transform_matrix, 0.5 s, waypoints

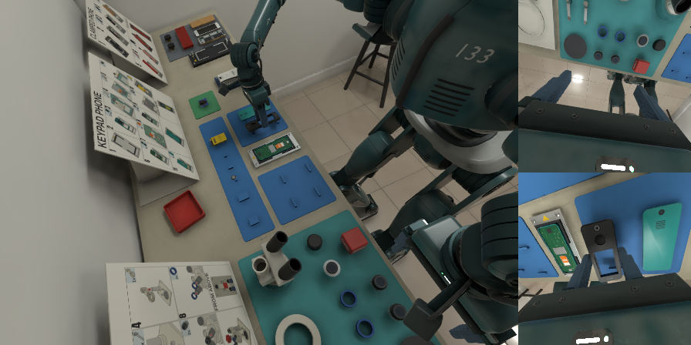R 376 -292 43, 0 20 -98, 2 -98 -20, 47. L 330 298 230, 0 0 -100, 0 -100 0, 110. Base. Camera 516 289 665, -8 -54 -84, -92 37 -15
right matrix: 1.000 0.018 0.001 0.376 0.017 -0.979 0.201 -0.292 0.005 -0.201 -0.980 0.043; gripper: 0.047
left matrix: 1.000 0.001 0.001 0.330 0.001 -1.000 0.000 0.298 0.001 0.000 -1.000 0.230; gripper: 0.110
base: 0.000 0.000 0.000

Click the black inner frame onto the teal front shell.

right matrix: 1.000 0.020 0.007 0.383 0.020 -1.000 -0.017 -0.195 0.007 0.018 -1.000 0.039; gripper: 0.044
left matrix: 1.000 0.001 0.000 0.330 0.001 -1.000 -0.001 0.298 0.000 0.001 -1.000 0.230
